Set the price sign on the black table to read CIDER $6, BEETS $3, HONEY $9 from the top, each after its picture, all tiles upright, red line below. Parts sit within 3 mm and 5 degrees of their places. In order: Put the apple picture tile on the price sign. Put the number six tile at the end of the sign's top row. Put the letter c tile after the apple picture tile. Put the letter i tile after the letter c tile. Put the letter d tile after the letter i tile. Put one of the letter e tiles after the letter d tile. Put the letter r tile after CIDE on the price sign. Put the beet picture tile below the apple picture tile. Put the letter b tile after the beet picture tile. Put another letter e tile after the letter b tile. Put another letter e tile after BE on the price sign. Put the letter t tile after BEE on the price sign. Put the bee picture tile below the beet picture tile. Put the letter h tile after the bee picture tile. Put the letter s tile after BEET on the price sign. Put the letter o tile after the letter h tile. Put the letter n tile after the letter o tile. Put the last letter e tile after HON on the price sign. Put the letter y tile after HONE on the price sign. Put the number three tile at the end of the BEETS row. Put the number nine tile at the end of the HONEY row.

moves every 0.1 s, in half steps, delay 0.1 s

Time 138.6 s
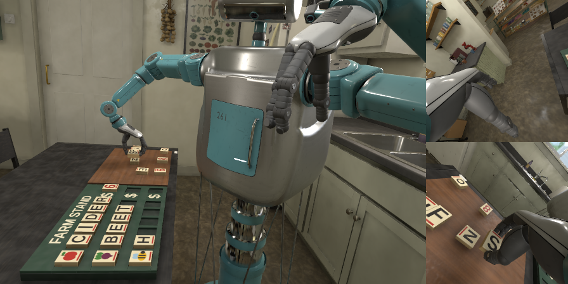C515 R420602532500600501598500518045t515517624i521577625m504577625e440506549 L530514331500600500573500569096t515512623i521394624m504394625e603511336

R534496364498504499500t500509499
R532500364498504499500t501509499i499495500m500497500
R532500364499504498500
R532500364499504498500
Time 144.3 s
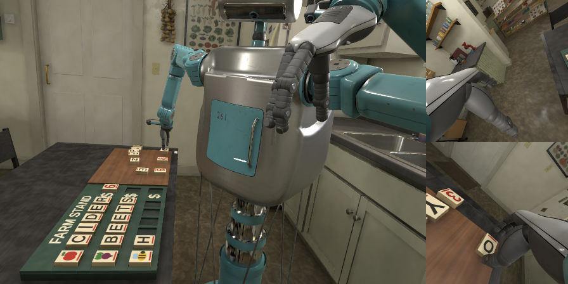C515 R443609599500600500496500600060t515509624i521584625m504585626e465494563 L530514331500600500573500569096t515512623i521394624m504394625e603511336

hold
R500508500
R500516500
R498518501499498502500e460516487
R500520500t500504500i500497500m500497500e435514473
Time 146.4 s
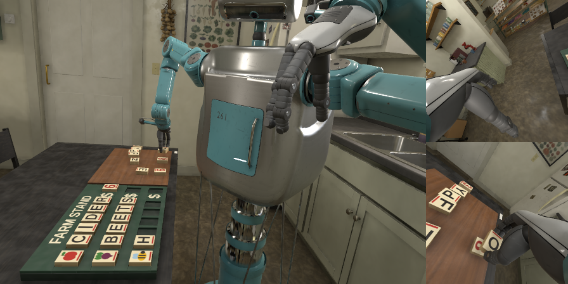C515 R449601554500600501516499599046t516516624i521577625m504577625e454492558 L530514331500600500573500569096t515512623i521394624m504394625e603511336

R516502363498524499500
R516502363498524499500t500510499
R515500365500526500500
R515500365500528500500t500511499
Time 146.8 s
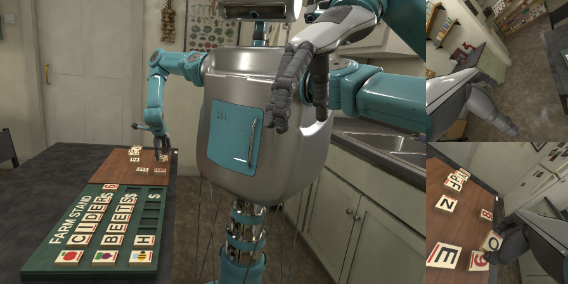C515 R452601524500600500533500594046t515516624i521577625m504577625e438507548 L530514331500600500573500569096t515512623i521394624m504394625e603511336

R515502365500530500500
R515502365498532499500
R515500365498534499500e446548395
R515500365498534499500
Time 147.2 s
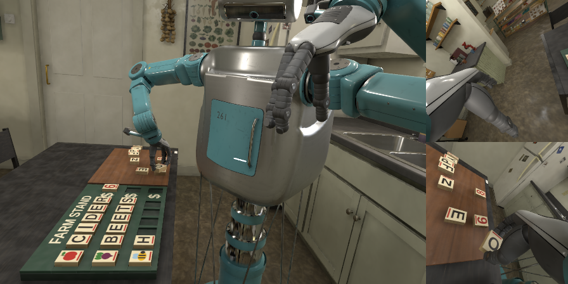C515 R455601495500600500553500585046t515516625i521577625m504577625e425521527 L530514331500600500573500569096t515512623i521394624m504394625e603511336

R513500365500534500500t501510499m500497500
R515500365498536499500
R515500365498538499500
R515500365498540499500t501509498
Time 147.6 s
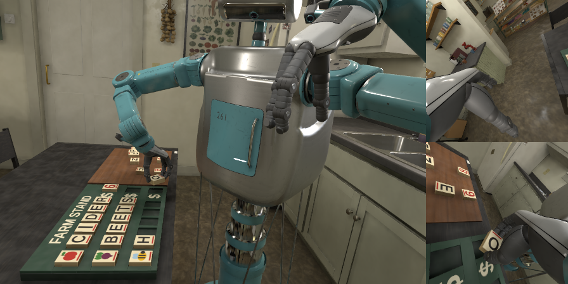C515 R458601466500600500573500568046t515516625i521577625m504578626e419529504 L530514331500600500573500569096t515512623i521394624m504394625e603511336

R515502365498542499500
R515502365498544499500t500508499i500495500e507518409
R515502367498544499500t500510499i500494499
R514502371498542501500t500511499i500493499m500496499
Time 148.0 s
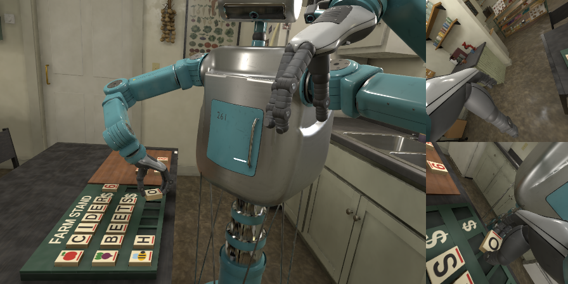C515 R461601437500600501591499542046t516516624i521577625m504577626e420533484 L530513331500600500573500569096t515512623i521394624m504394625e603511336

R512508385498540501500
R509512403498534501500
R507520431498526501500t501510499i499494499
R504526457499516502500
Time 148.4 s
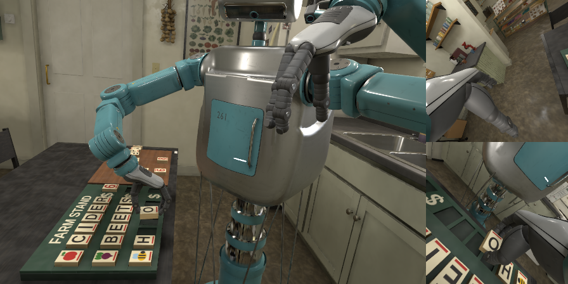C515 R464603414500600500599499516046t515516624i521577625m504577625e425537471 L530514331500600500573500569096t515512623i521394624m504394625e603511336

R499526481
R499524496498502499500
hold
hold
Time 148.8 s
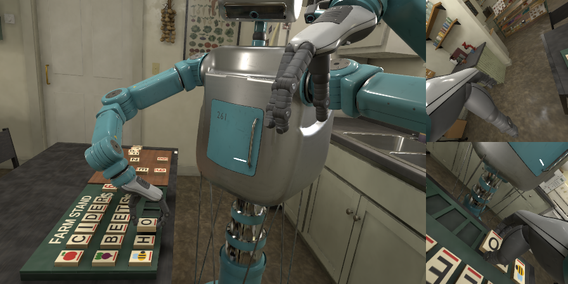C515 R465608410501600500599499511046t516516624i521577625m504577625e427539469 L530514331500600500573500569096t515512623i521394624m504394625e603511336

Rt500510499
hold
R498502499
R498506501
R499512502
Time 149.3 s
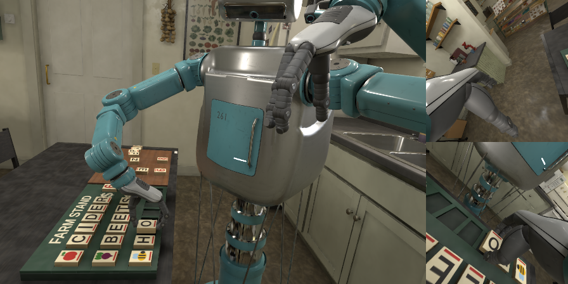C515 R464608410500600500599500511046t515516624i521577625m504577625e427539469 L530514331500600500573500569096t515512623i521394624m504394625e603511336

R499516502
R500516500t500507499i500496500m500498500
R500510500t500502500i500499500m500499500
R500506500t500499500i500501500m500501500
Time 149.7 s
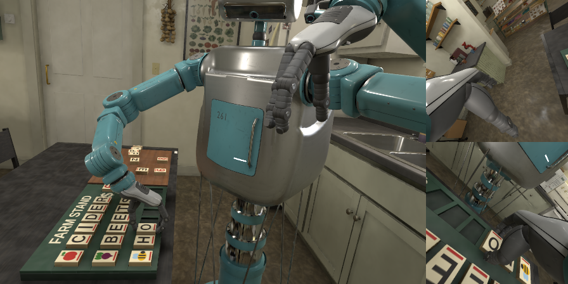C515 R464611410500600500599500511047t515516624i521577625m504578626e427541469 L530514331500600500573500569096t515512623i521394624m504394625e603511336

Rt500499500i500501500m500501500
R500500500t500498500i500502500m500502500
R500492500t500497500i500502500m500503500
R499480502t500494500i500505500m500507500
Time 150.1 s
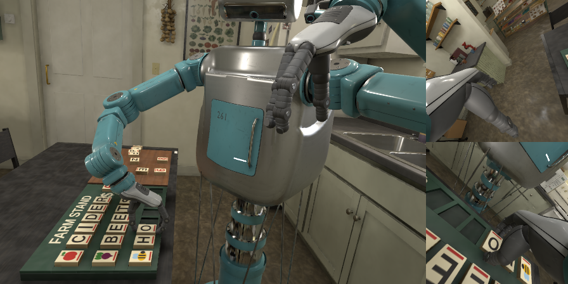C515 R464611410500600500599500511051t515513624i521579625m504580626e427540469 L530514331500600500573500569096t515512623i521394624m504394625e603511336

R495472517500494500500i500505500m500505500
R488470536500488500500t500497500
R477470566500478500500
R465474594500468500500m501500500
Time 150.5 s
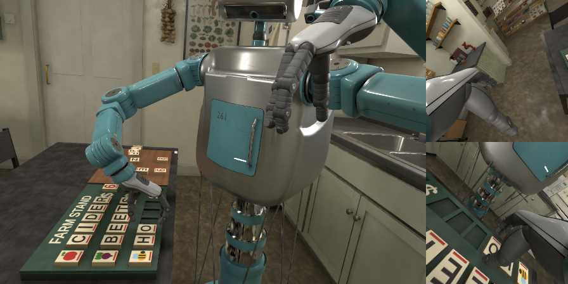C515 R461605418500600499598500520060t515509624i521584625m503584626e423537475 L530514331500600500573500569096t515512623i521394624m504394625e603511336

R459480615502460501500
R456486627502456501500
R455492631500456500500t500501500
R454496633500456500500
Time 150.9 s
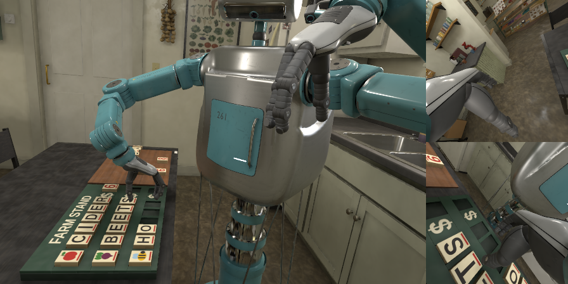C515 R452601444500600499588501548061t515509624i521584625m504584626e419531494 L530514331500600500573500569096t515512623i521394624m504394625e603511336

R454500634502454501500
R452502634502454501500
R452502634502454501500e510462590
R454500634502454501500
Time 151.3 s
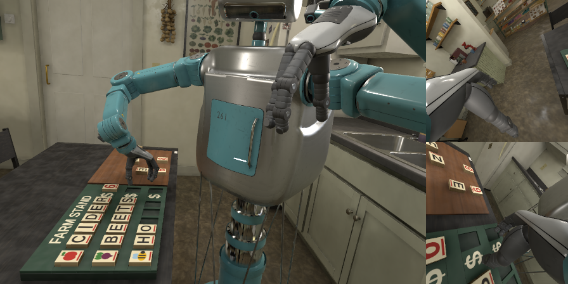C515 R443601473500600499567501574060t515509624i521584625m504584626e420524514 L530514331500600500573500569096t515512623i521394624m504394625e603511336

R454500633502454501500
R454500633502454501500
R454500634502454501500
R454502634502454501500
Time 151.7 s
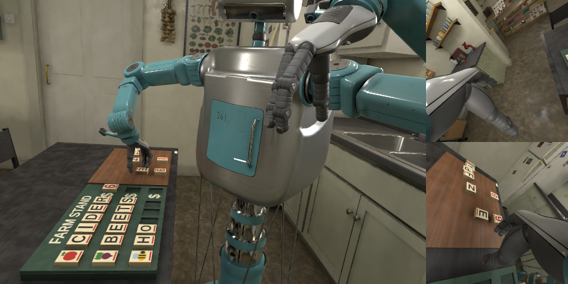C515 R433601501500600499538501592060t515509624i521584625m504584626e428515535 L530514331500600500573500569096t515512623i521394624m504394625e603511336

R454504634502456501500
R452506632502456501500
R452512632502456501500
R456518627499456502500
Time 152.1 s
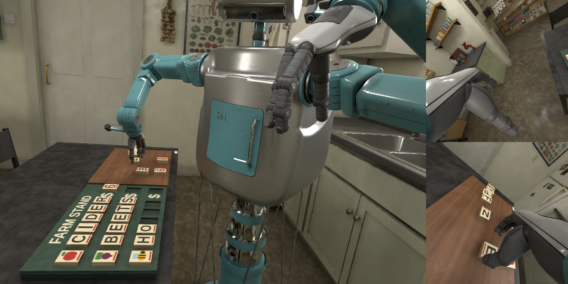C515 R424603529501600500507500600060t515509624i521584625m504584626e441505550 L530514331500600500573500569096t515512623i521394624m504394625e603511336

R459524615499460502500e543470533
R466528598501466502500
R474526570501476502500
R483520545500484500500
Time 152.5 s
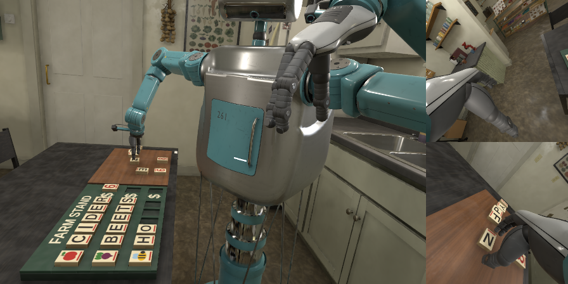C515 R417608550500600500482500598060t515509624i521584625m504584626e447500555 L530514331500600500573500568096t515512623i521394624m504394625e604510336

R492512523
hold
hold
hold
R502508494
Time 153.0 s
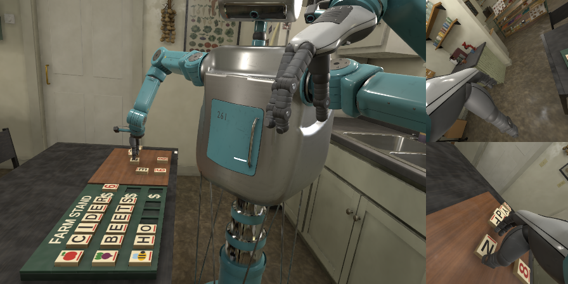C515 R416609553500600500479500598060t515509624i521584625m504584626e447500555 L530514331500600500573500569096t515512623i521394624m504394625e604510336

R502516492
R502522494
R501520498t500502500i500497500m500497500
R500514500t500505500i500495500m500495500
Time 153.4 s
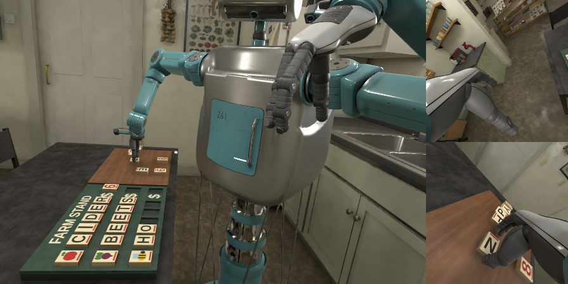C515 R416613551500600500479501598060t515509624i521584625m504584626e444502553 L530514331500600500573500569096t515512623i521394624m504394625e604510336

R500510500i500495500m500495500
Rt500504500i500495500m500495500
R500500500t500504500i500496500m500496500
R500488500t499500500i500499500m500499500
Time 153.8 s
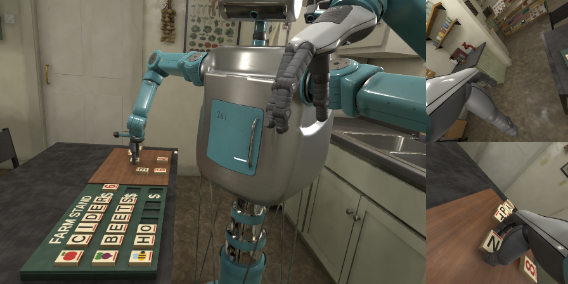C515 R416615551500600500479500598049t515514625i521578625m504578626e443503552 L530514331500600500573500569096t515512623i521394624m504394625e604510336

R501474498500502500500t500510499i500494499m500497499
R506464485500506500500t501521496i500488498m500494498
R514460466500512500500t502525495i500485497m500492498
R523462440500522500500t502520496i500487498m500493498
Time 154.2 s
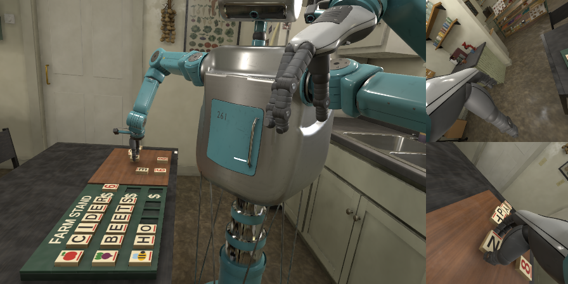C515 R417609549500600500482500598045t515517624i521576625m504577625e446500554 L530514331500600500573500569096t515512623i521394624m504394625e604510336

R530466415500532500500t501518497m500492498
R538474396500540500500t501515498i500489499m500493499
R543482385500544500500t501513498i500491499m500494499
R544490381501544498500t501511498i499492499m500495499
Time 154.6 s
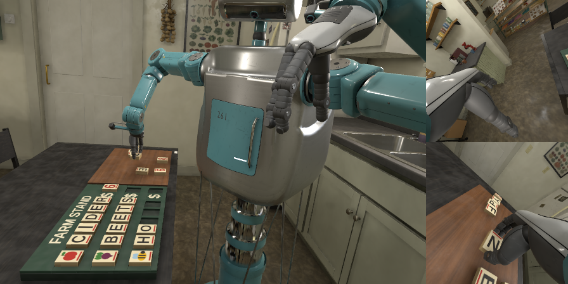C515 R424602530499600500507500600045t515516624i521576625m505577625e440505550 L530514331500600500573500569096t515512623i521394624m504394625e604510336

R545496380501544498500t501509499i499494499m500496499
R543500379501544498500t501508499i500495499m500497499
R543500379500544500500t501507499
R545500380500546500500e451536417
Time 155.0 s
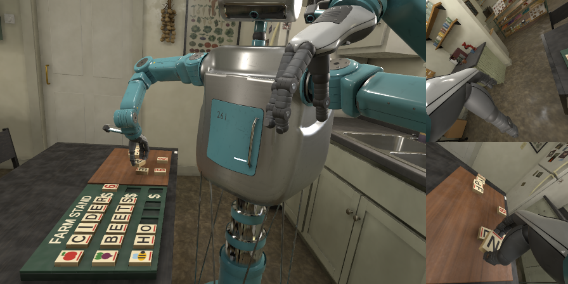C515 R433601505500600500539500592046t516515624i521576625m504576625e428515535 L530514331500600500573500569096t515512623i521394624m504394625e603510336

R544500381498546499500t500509499
R542500381498546499500t500511499i500494500m500496500
R545502380498546499500t501513498i500493499
R545502380500546500500t501512499
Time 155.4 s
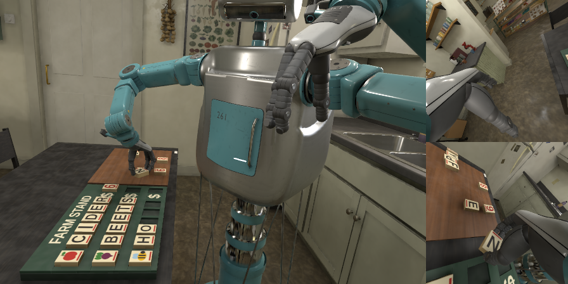C515 R442601479500600500567500574046t515516624i521576626m504576626e421522517 L530514331500600500573500569096t515512623i521394624m504394625e603511336

R544502381500544500500t501510499m500496499
R544502381498544499500t501509499i499494499e491526421
R544500381498546499500t500508499i499495499m500497499e495522422
R542502383498546499500
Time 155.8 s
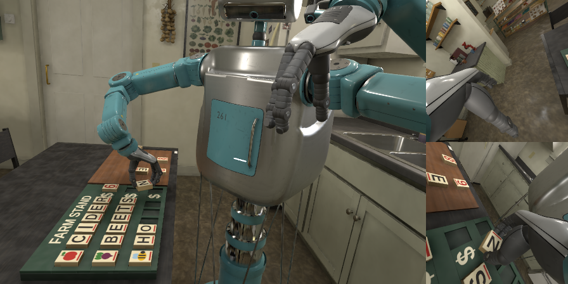C515 R452601453500600501587500549046t516515624i521576625m504576626e418528499 L530514331500600500573500569096t515512623i521394624m504394625e603511336

R540504387498542499500
R537506398498538499500
R531512413498534501500t500509499
R520520437498524501500t500510499
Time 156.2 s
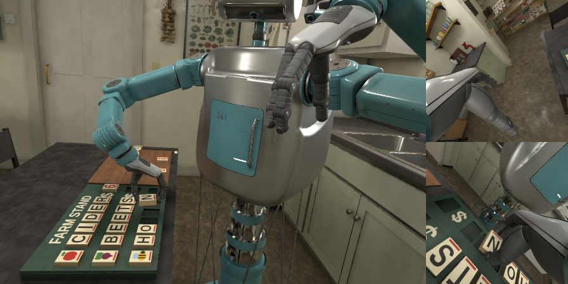C515 R460602430501600501598499521046t515515624i521576625m504576625e420534485 L530514331500600500573500569096t515512623i521394624m504394625e603511336

R513524462498514501500
R505526483498508499500
R501524496
R500514500
